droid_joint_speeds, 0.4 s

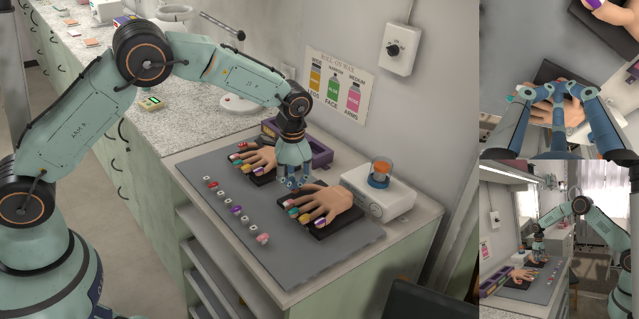R joints -8 33 81 -1 53 -15, 574 87 955, 9 3 -100, 91 39 10, 0, tips 0 -8 147, 6 2 146, -5 1 146. Torso joints 255. Base. Camera 287 -707 1619, 15 80 -58, 98 -18 -1

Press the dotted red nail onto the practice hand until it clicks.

[0.01, -0.24, 0.03, 0.01, 0.16, -0.02, 0.53, 0.000, -0.130, 0.023, 0.129, 0.075, 0.031, -0.133, 0.078, 0.033, 0.001, 0.001, 0.000, 0.000]
